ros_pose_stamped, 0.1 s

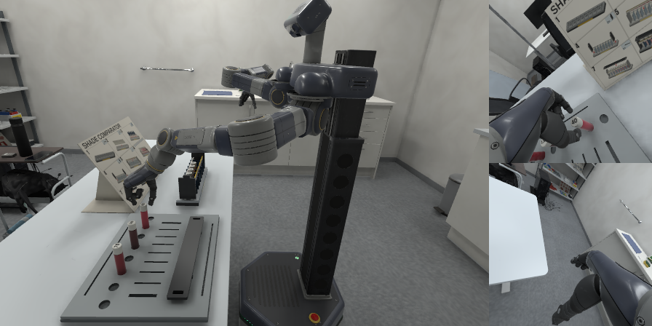R 222 -671 266, 0 0 -100, 77 -64 0, 96, tips 15 -12 123, 21 106 124, 4 106 125, -13 107 122, -28 104 102. L 580 242 113, 0 0 -100, -100 0 0, 21, tips 15 -22 125, 15 -72 126, 6 -44 74, -10 -41 66, -22 -39 59. Base. Camera 288 955 550, -3 -92 -38, -100 2 4
right_pose: {position: {x: 0.2220, y: -0.6712, z: 0.2657}, orientation: {x: 0.907, y: 0.422, z: 0.001, w: 0.000}}
right_gripper: {position: 0.0960}
right_thumb: {thumb_x: 0.0150, thumb_y: -0.0120, thumb_z: 0.1231}
right_index: {index_x: 0.0211, index_y: 0.1056, index_z: 0.1242}
right_middle: {middle_x: 0.0040, middle_y: 0.1063, middle_z: 0.1253}
right_ring: {ring_x: -0.0125, ring_y: 0.1067, ring_z: 0.1216}
right_little: {little_x: -0.0281, little_y: 0.1044, little_z: 0.1022}
left_pose: {position: {x: 0.5799, y: 0.2422, z: 0.1132}, orientation: {x: 0.709, y: -0.705, z: 0.001, w: 0.002}}
left_gripper: {position: 0.0210}
left_thumb: {thumb_x: 0.0151, thumb_y: -0.0220, thumb_z: 0.1247}
left_index: {index_x: 0.0151, index_y: -0.0722, index_z: 0.1256}
left_middle: {middle_x: 0.0061, middle_y: -0.0438, middle_z: 0.0743}
left_ring: {ring_x: -0.0099, ring_y: -0.0405, ring_z: 0.0662}
left_little: {little_x: -0.0215, little_y: -0.0391, little_z: 0.0593}
base: {forward: 0.0000, left: 0.0000, turn_left: 0.000}

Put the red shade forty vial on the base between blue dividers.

right_pose: {position: {x: 0.2221, y: -0.6712, z: 0.2657}, orientation: {x: 0.907, y: 0.422, z: 0.001, w: 0.000}}
right_thumb: {thumb_x: 0.0149, thumb_y: -0.0120, thumb_z: 0.1231}
left_pose: {position: {x: 0.5799, y: 0.2419, z: 0.1036}, orientation: {x: 0.709, y: -0.705, z: 0.001, w: 0.001}}
left_gripper: {position: 0.0143}
left_thumb: {thumb_x: 0.0151, thumb_y: -0.0269, thumb_z: 0.1247}
left_index: {index_x: 0.0151, index_y: -0.0662, index_z: 0.1256}
left_middle: {middle_x: 0.0061, middle_y: -0.0439, middle_z: 0.0745}
left_ring: {ring_x: -0.0100, ring_y: -0.0405, ring_z: 0.0662}
left_little: {little_x: -0.0216, little_y: -0.0392, little_z: 0.0594}
base: {forward: -0.0001, left: 0.0001, turn_left: 0.000}
